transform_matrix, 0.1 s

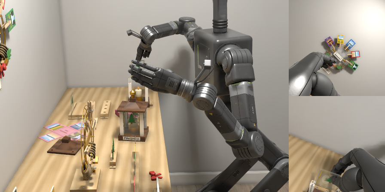R 284 -520 243, 27 -14 -95, -28 -96 6, 0, tips 14 40 124, 23 52 125, 6 54 125, -10 43 56, -22 42 51. L 415 352 433, 51 -84 18, -76 -54 -36, 96, tips 15 12 123, 21 -106 124, 4 -106 125, -13 -107 122, -28 -104 102. Base. Camera 665 1590 752, -18 -93 -32, -98 20 -2
right matrix: 0.923 -0.276 0.268 0.284 -0.246 -0.959 -0.141 -0.520 0.296 0.064 -0.953 0.243; gripper: 0.000; thumb: 0.014 0.040 0.124; index: 0.023 0.052 0.125; middle: 0.006 0.054 0.125; ring: -0.010 0.043 0.056; little: -0.022 0.042 0.051
left matrix: -0.395 -0.765 0.509 0.415 -0.048 -0.536 -0.843 0.352 0.917 -0.357 0.176 0.433; gripper: 0.096; thumb: 0.015 0.012 0.123; index: 0.021 -0.106 0.124; middle: 0.004 -0.106 0.125; ring: -0.013 -0.107 0.122; little: -0.028 -0.104 0.102
base: 0.000 0.000 0.000

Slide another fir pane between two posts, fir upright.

right matrix: 0.923 -0.275 0.267 0.284 -0.245 -0.959 -0.141 -0.520 0.295 0.065 -0.953 0.241; thumb: 0.017 0.056 0.118; index: 0.021 0.041 0.121; middle: 0.006 0.048 0.122; little: -0.021 0.041 0.052
left matrix: -0.395 -0.765 0.509 0.415 -0.047 -0.536 -0.843 0.352 0.918 -0.356 0.176 0.433
